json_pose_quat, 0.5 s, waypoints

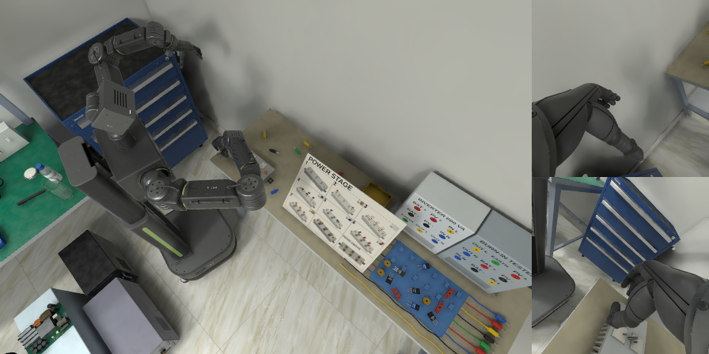R 350 -33 97, -6 -1 -100, -24 97 0, 17, tips 14 19 91, 14 60 91, 6 36 62, -8 34 56, -18 33 50. L 448 331 312, 0 0 -100, -100 0 0, 81, tips 13 10 103, 18 -89 104, 3 -90 105, -11 -90 102, -24 -88 86. Base. Camera 178 -791 1211, 21 42 -88, 83 -55 -7
{"right": {"position": [0.350, -0.033, 0.097], "rotation": [0.031, 0.120, -0.992, 0.002], "gripper": 0.017, "thumb": [0.014, 0.019, 0.091], "index": [0.014, 0.060, 0.091], "middle": [0.006, 0.036, 0.062], "ring": [-0.008, 0.034, 0.056], "little": [-0.018, 0.033, 0.050]}, "left": {"position": [0.448, 0.331, 0.312], "rotation": [0.002, 0.707, -0.707, 0.000], "gripper": 0.081, "thumb": [0.013, 0.010, 0.103], "index": [0.018, -0.089, 0.104], "middle": [0.003, -0.090, 0.105], "ring": [-0.011, -0.090, 0.102], "little": [-0.024, -0.088, 0.086]}, "base": [0.000, 0.000, 0.000]}

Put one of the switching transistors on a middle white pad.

{"right": {"position": [0.350, -0.032, 0.097], "ring": [-0.009, 0.034, 0.055], "little": [-0.018, 0.033, 0.049]}, "left": {"position": [0.448, 0.332, 0.312]}, "base": [0.001, -0.021, 0.007]}
